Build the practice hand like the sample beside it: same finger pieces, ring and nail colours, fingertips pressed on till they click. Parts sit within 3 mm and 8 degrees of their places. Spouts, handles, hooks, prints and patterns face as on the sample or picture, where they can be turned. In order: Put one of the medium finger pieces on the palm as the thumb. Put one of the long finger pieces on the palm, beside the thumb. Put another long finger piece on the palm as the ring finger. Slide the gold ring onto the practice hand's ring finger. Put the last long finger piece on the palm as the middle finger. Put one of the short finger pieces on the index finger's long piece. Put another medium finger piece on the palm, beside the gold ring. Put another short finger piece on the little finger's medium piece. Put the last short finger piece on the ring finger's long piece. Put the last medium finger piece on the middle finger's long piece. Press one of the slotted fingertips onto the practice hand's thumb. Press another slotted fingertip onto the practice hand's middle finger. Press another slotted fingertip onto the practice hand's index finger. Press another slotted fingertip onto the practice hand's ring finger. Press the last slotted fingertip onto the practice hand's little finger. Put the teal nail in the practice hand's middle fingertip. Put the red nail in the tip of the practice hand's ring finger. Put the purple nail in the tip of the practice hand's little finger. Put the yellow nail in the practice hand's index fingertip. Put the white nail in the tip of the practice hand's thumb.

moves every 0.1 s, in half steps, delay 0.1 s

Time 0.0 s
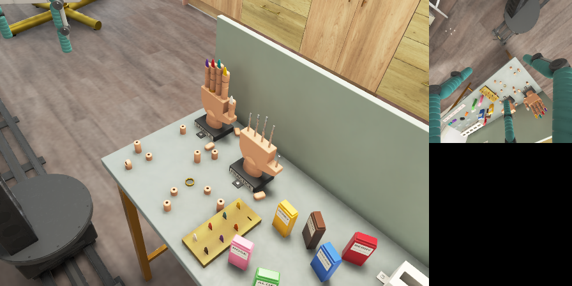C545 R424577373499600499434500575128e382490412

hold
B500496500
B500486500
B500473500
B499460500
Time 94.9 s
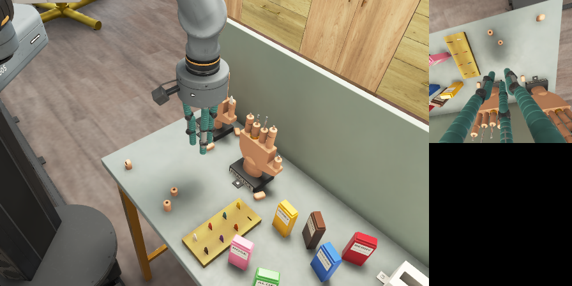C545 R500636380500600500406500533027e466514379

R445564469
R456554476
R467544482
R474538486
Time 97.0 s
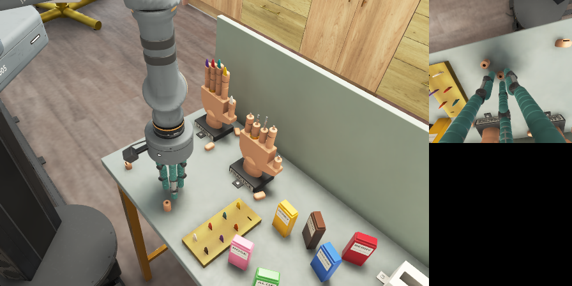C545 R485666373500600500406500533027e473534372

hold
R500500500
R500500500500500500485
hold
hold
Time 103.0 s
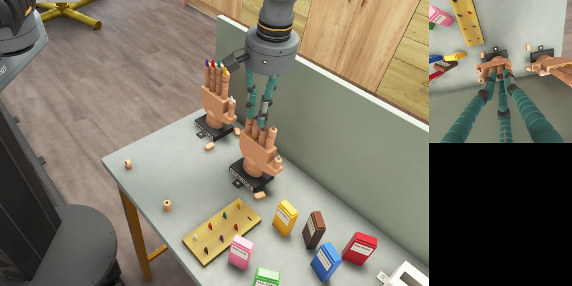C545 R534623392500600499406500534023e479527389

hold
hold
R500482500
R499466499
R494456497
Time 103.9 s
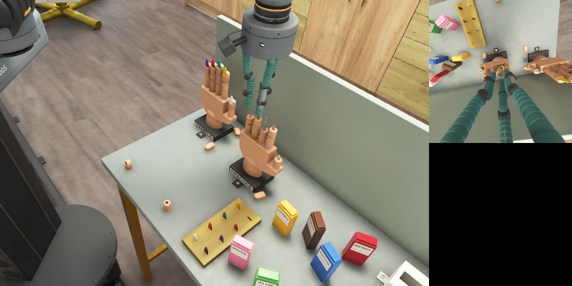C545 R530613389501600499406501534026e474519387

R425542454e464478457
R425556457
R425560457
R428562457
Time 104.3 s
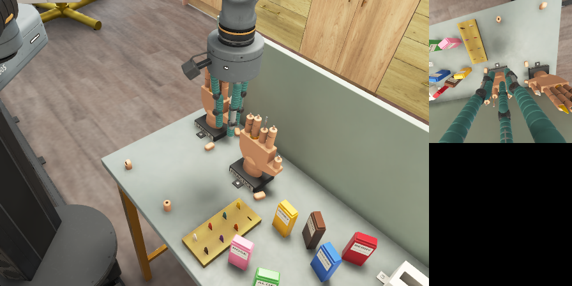C545 R514621380501600499406501533028e466513379

R431562457
R431562457
R432562459
R436560463
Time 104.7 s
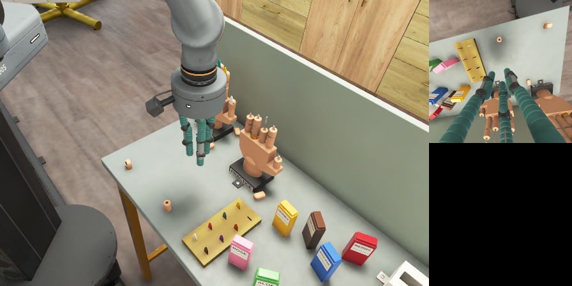C545 R498635371501600499406501533028e463514371

R443554468
R457544474
R468536480
R477532486
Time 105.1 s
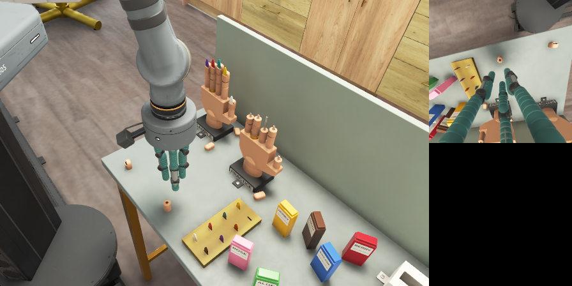C545 R486647364500600500406501533028e463519365

R479532489
R488528492
R497522497
R501512501
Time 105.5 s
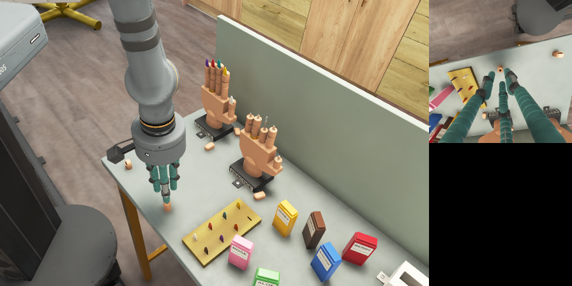C545 R482654361500600500406500533028e465524363

R501504501
hold
hold
hold
hold
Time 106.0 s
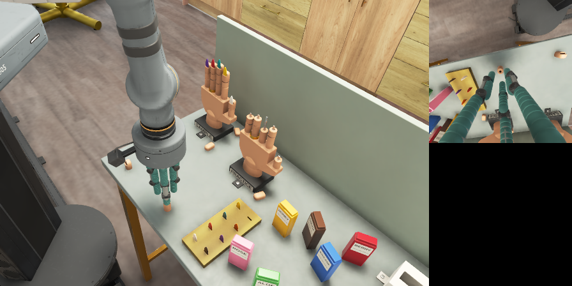C545 R482656361500600500406500533028e466525363

hold
R500512500
R499524499
R501530499
R500532500
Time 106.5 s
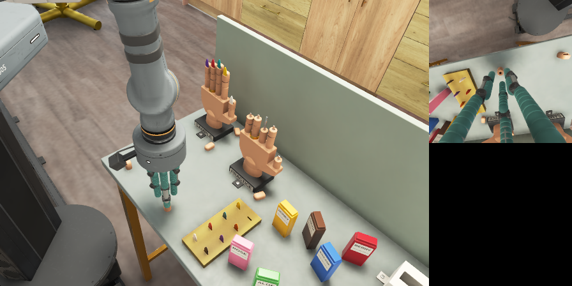C545 R482659361500600500406500533028e467527363

R500526500500500500500
R500520500
R500510500
hold
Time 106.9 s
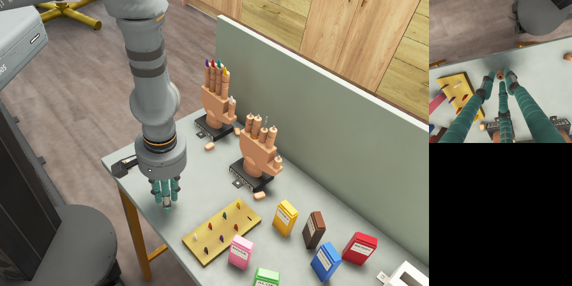C545 R482664361500600500406500533028e470533362

R500500500
R500500500500500500485
hold
R500500500
hold
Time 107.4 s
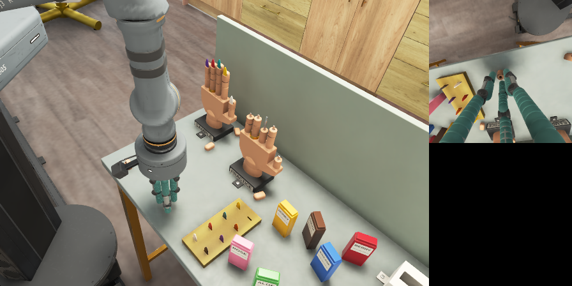C545 R482664361500600500406500533020e470533362

hold
hold
R500500500500500500494
hold
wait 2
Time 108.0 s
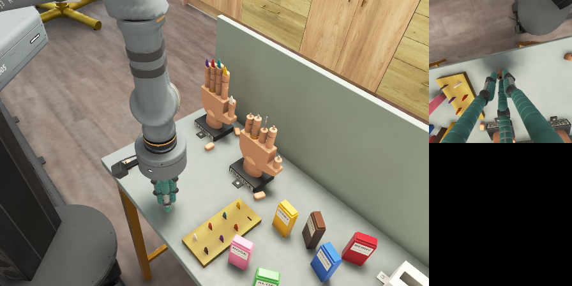C545 R482664361500600500406500533016e470533362

hold
R500486500
R504468502
R519450509
R539440519
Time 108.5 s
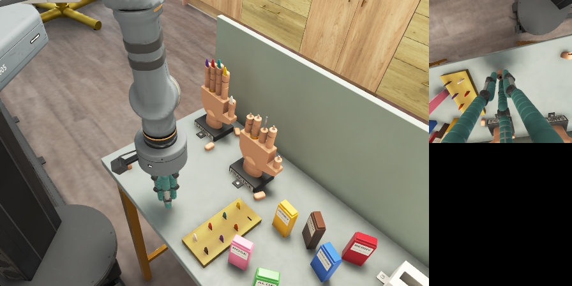C545 R483660361500600500406500533016e468530363

R558432528
R569428534
R574426536
R576426536
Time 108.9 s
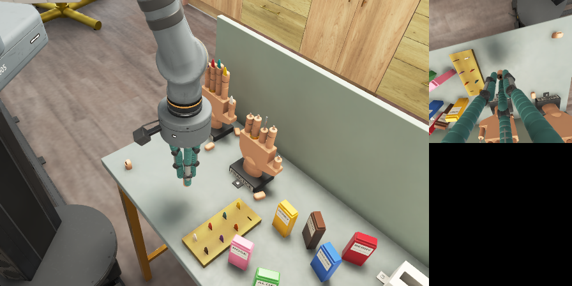C545 R496645367500600500406500533016e467520368

R576428536
R576430536
R576430536
R576428536
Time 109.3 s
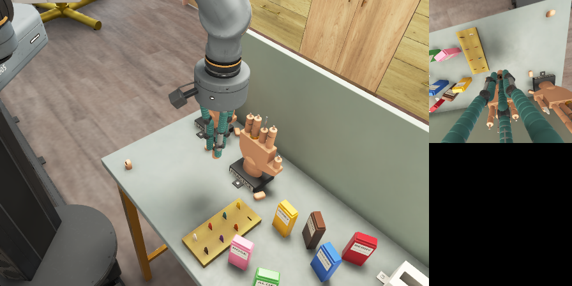C545 R512628375500600499406500534016e468516375

R576430536
R575432534
R567442531
R557454526
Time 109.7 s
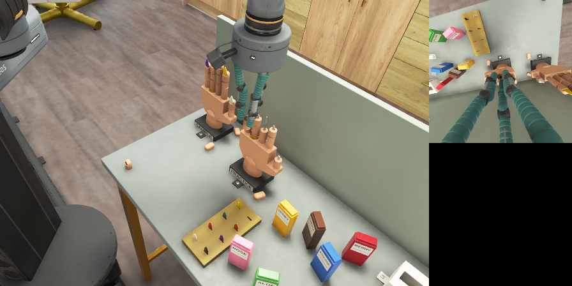C545 R528613382500600499406500534016e472518382

R546468520
R535482514
R521500508
R508512503
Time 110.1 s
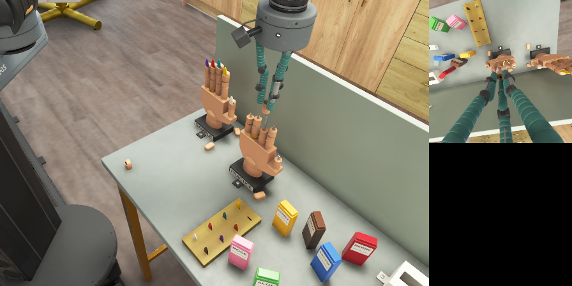C545 R537607387500600499406500534016e478524387

R503510500
hold
hold
hold
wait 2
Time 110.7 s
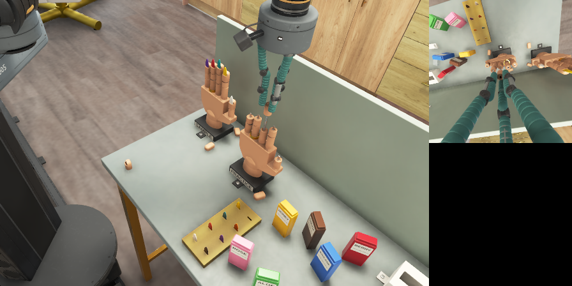C545 R538608387500600499406500534016e479525387

hold
R500504500
R501508501
R501510501
R501508501500498500500
R500510500
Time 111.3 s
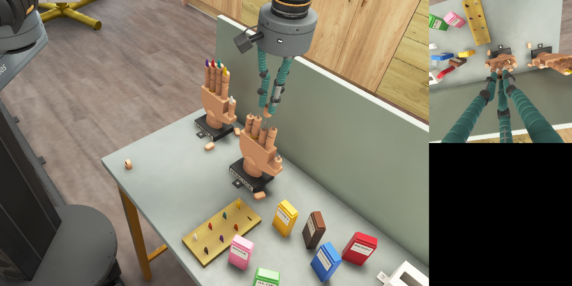C545 R538610387500600499406500534016e480526387

R500510500
R500510500
R500510500
R499510499
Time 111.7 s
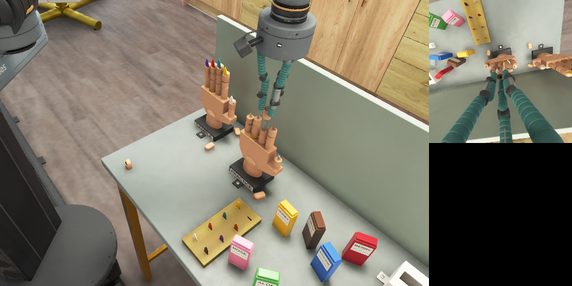C545 R538612387500600499406500533016e480527387

R500510500
R500508500
hold
hold
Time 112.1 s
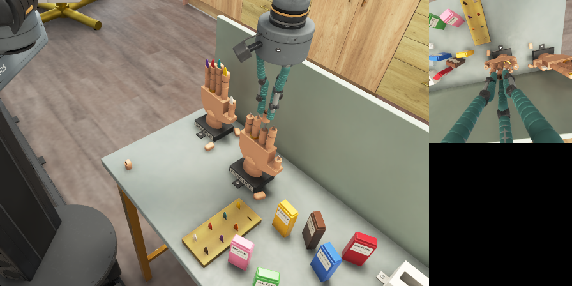C545 R538614387500600499406500533016e480527387

hold
R500512500
R500526500
R500530500
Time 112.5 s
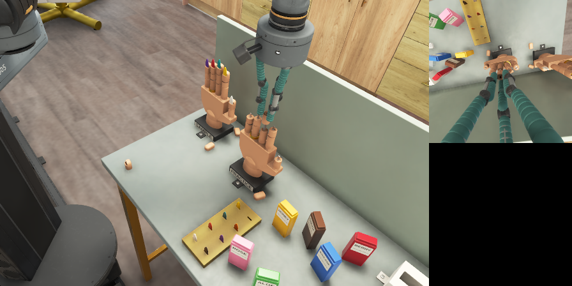C545 R538616387500600499406500533016e480528387

R500522500500500500510
R500512500500500500505
hold
hold
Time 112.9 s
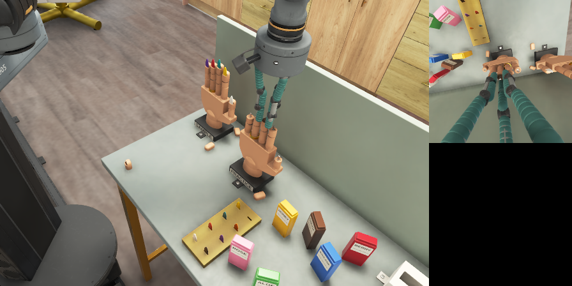C545 R538620387500600499406500533016e481530387

hold
hold
hold
hold
R500482500
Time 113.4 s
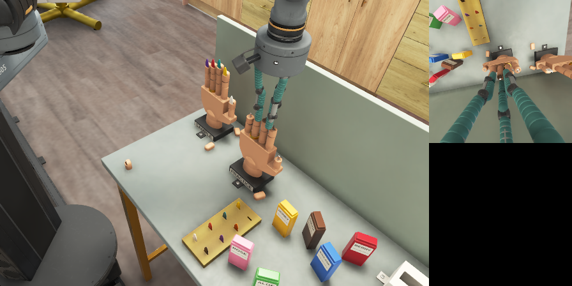C545 R538620387500600499406500533021e481530387

R500466503501502499500
R503464521500506494500
R505472544500510492510
R508490571499516487500
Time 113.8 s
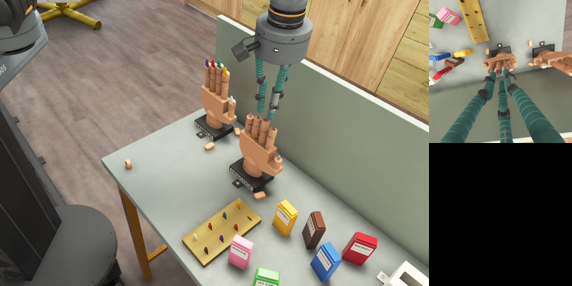C545 R538614390503600499407503536022e480526388

R509508584499520482500e478478542
R509526581501520483500
R509538563502516485500
R511554542502512487500
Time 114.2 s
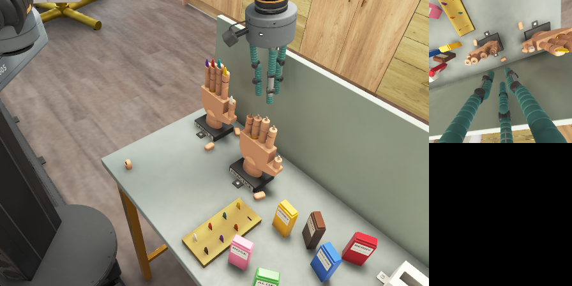C545 R540617407515599498414514548032e476522396

R508566523502508493500
R505562512502504496500
R504552504
R503546500501502499500
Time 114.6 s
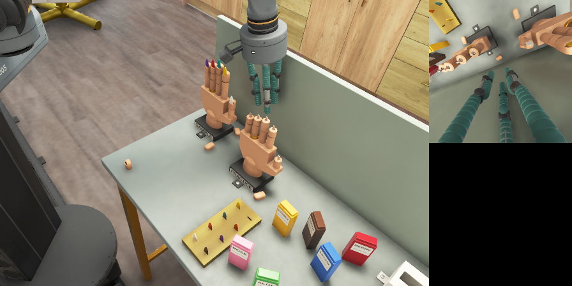C545 R542630412520598498417518553032e478527401

R503544500
R503546500500500497500
R503546500500500497500
R503544500
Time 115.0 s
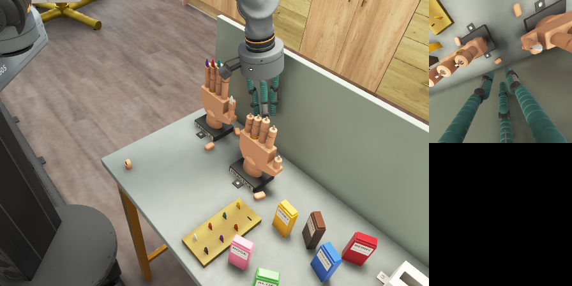C545 R543640412521598498417518553032e480533401

R504544499
R504544499
R503544497
R501546499
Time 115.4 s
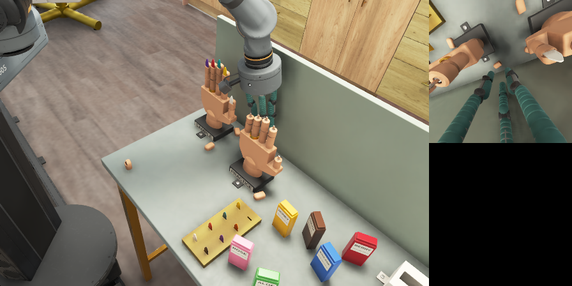C545 R543650412521598498418518553032e483540402

R501544499
R501536499
R503528497
hold
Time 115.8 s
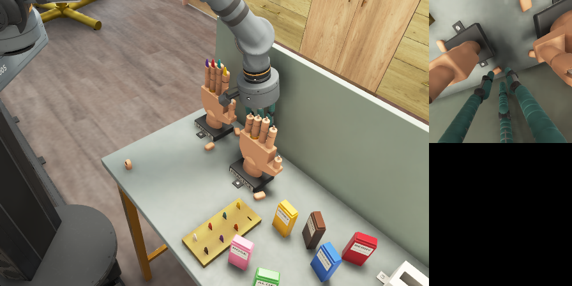C545 R544658412521598498418518554032e484547402

R500504500
hold
hold
hold
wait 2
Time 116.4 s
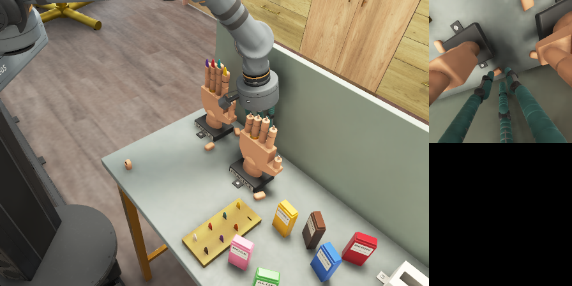C545 R544660411521598498418518553032e485549402

R500512500500502500500
R501524499501504501500
R501530499
R501530499
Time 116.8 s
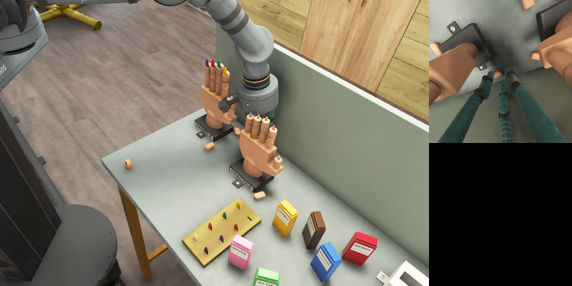C545 R544663411520598499418518555032e485551402

R500528500
R499522501
R500512503
hold
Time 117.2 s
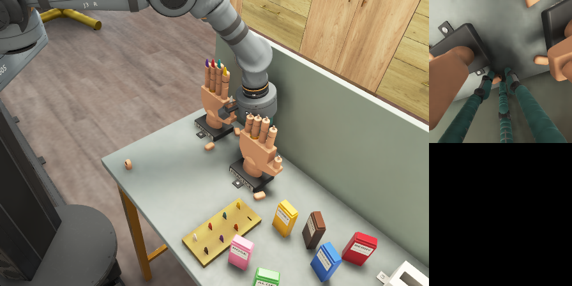C545 R544668411520598499418517555031e486556403

hold
R500500500500500500483
hold
hold
hold
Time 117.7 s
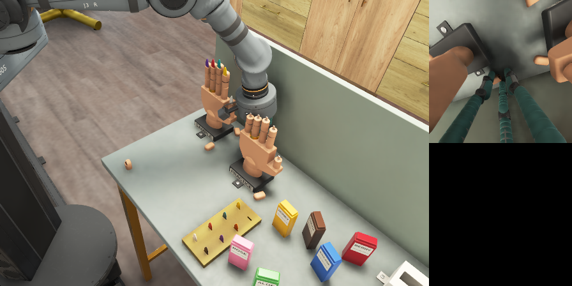C545 R544669411520598499418518555025e486557403

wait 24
R500500500500500500504
hold
R500500500500500500490
hold
hold
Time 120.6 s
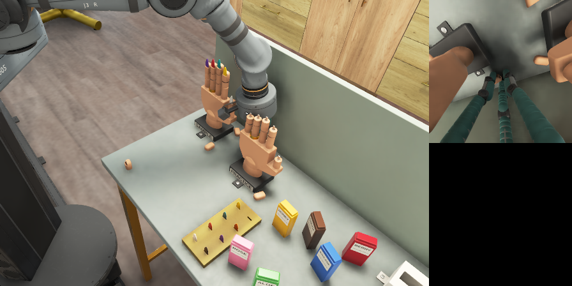C545 R544669411520598499418518555021e486557403

hold
R500500500500500500504
hold
hold
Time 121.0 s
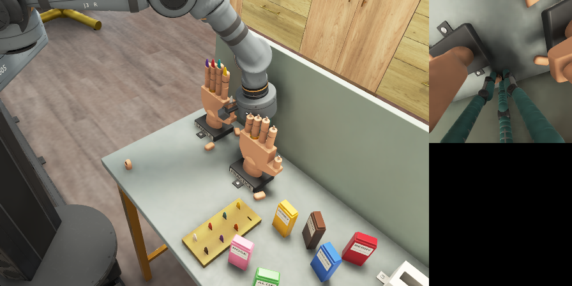C545 R544669411520598499418518555020e486557403

hold
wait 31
R499486501
R496468501
R491456502
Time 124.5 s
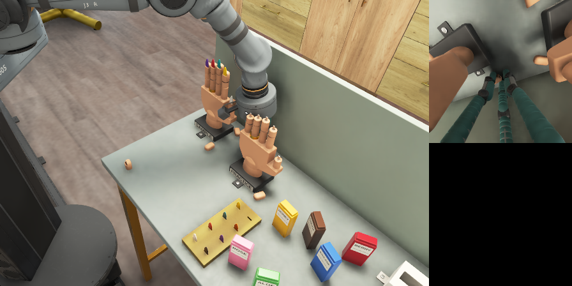C545 R544668412520598499418518555021e486556403

R489452502
R486448502
R481446503499500501500
R474444502
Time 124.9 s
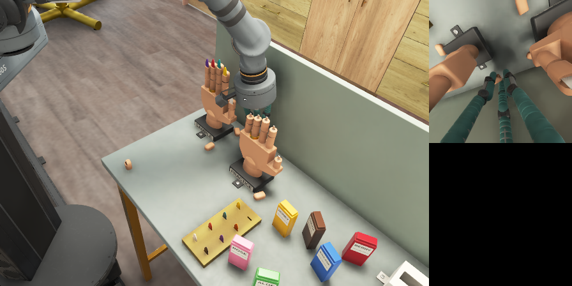C545 R542657412521598499418518555021e484545402

R466444499
R455452495e465448486
R445464488e462448483
R437480479e465456480
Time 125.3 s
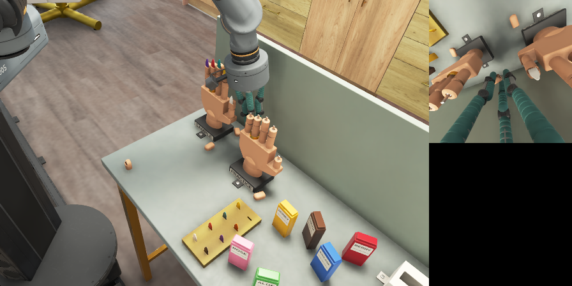C545 R534645412521598498419519555021e477532401

R433496475
R435510468
R441518459
R449530441501502501500
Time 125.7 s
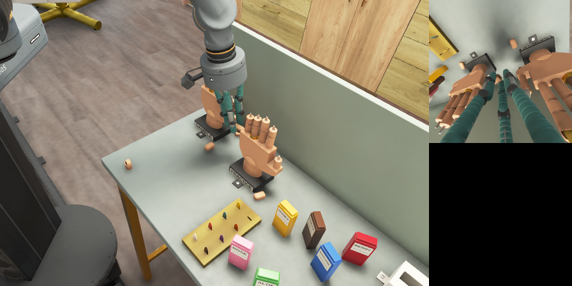C545 R520643407521598498418519555021e470525396

R458540425501504501500
R465548415
R471550415499504501500
R476546427
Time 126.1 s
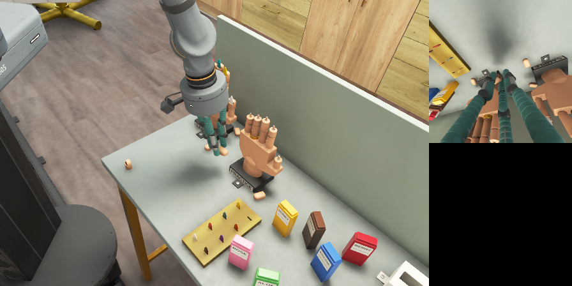C545 R511651391520598499419517556021e469527386

R483542443500502500500
R490540463
R495538480
R499534493
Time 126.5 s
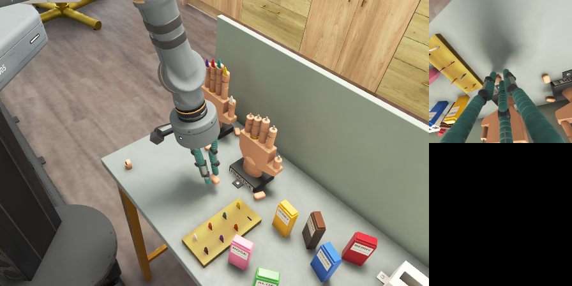C545 R506661379520598498420517558021e468535377

R500528497
R500520500
R500514500500500500512
hold
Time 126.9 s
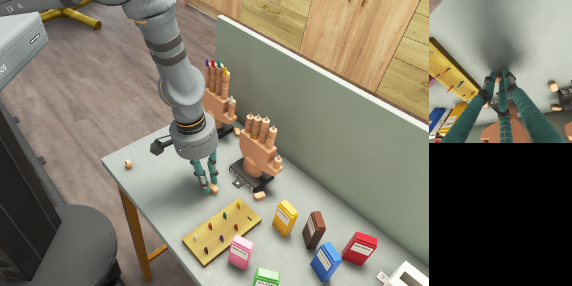C545 R506668378520598498420517558021e468541376

hold
hold
hold
hold
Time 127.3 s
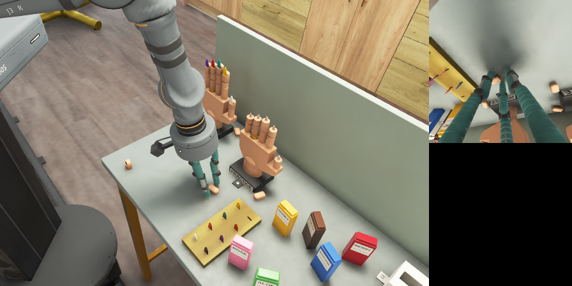C545 R506668378520598498420517558033e468542376

hold
Re489506497
hold
hold
R501490501
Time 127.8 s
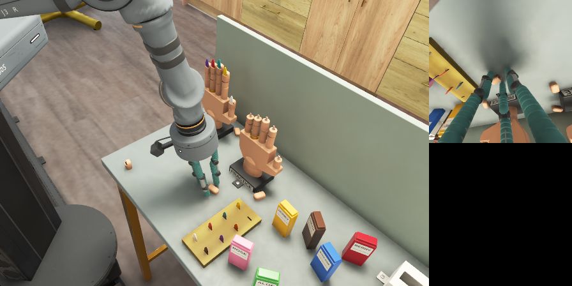C545 R506668377520598498420517558033e466543375

R501476501
R501466499500488503500e497470494
R503464497498470510500
R504472496497456514500
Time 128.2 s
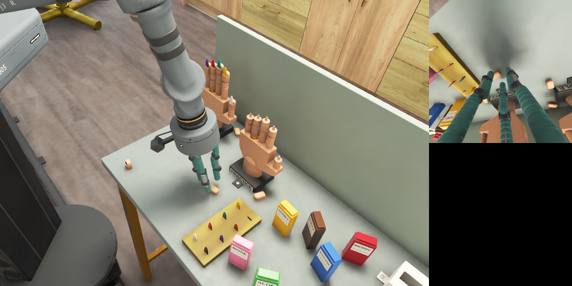C545 R506663377518598499416516552033e466539375

R510480499498448515500
R509484498499444517500
R506484495501444516500
R507488493502444514500
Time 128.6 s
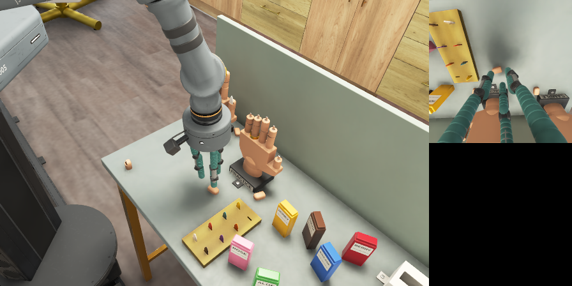C545 R508658377506600503402505517033e471535373

R510492493504444513500
R509496492507446513500
R507502490507450510500
R504512496504464507500
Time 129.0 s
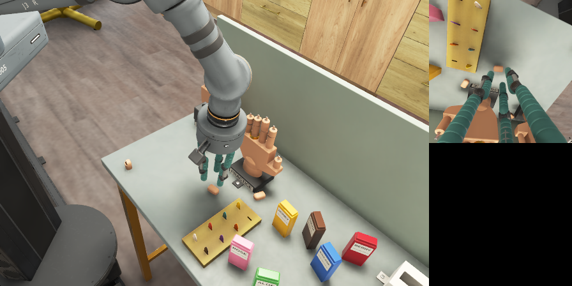C545 R510657375494600507403496476033e475538371

R501522499501484504500
R500518500
R501508499
hold
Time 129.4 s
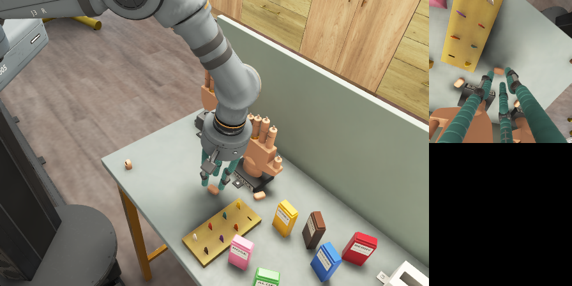C545 R510660374490599507407493465033e477543370

hold
hold
hold
hold
R500512500500498500500
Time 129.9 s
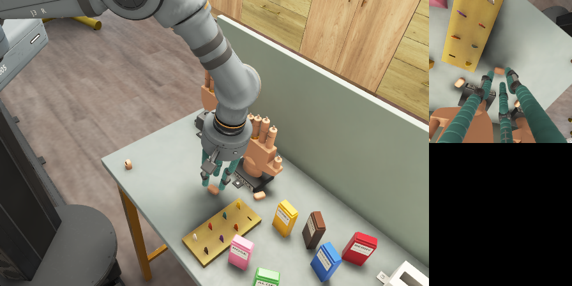C545 R510660374490599507406493465033e477543370

R501524499
R504530499501498499500
R504530499
R500528497
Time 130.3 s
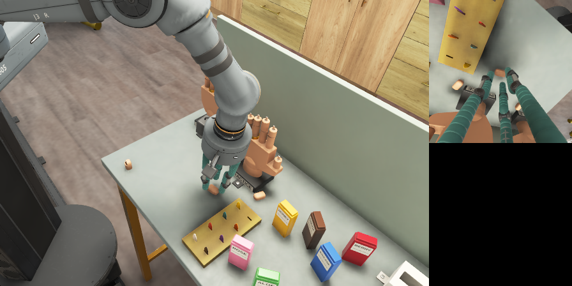C545 R511664374490599507407494464033e478547370

R500520500
R500510500
hold
R500500500
